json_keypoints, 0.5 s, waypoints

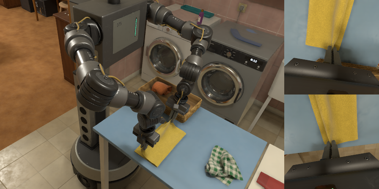R 460 -280 58, -7 9 -99, 99 -7 -8, 4. L 478 -44 58, -9 -17 -98, -99 7 8, 4. Base. Camera 769 -894 903, -39 68 -62, 83 55 9
{"right": {"points": [467.8, -291.8, 176.9, 447.7, -279.7, 58.7, 471.4, -281.3, 56.9]}, "left": {"points": [489.1, -24.0, 175.6, 466.2, -43.5, 58.9, 489.9, -45.1, 56.9]}, "base": [0.0, 0.0, 0.000]}

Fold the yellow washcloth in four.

{"right": {"points": [455.1, -291.0, 148.1, 419.1, -278.0, 31.7, 468.6, -281.3, 26.7]}, "left": {"points": [476.9, -23.3, 147.5, 436.9, -40.9, 32.8, 489.1, -45.0, 27.2]}}
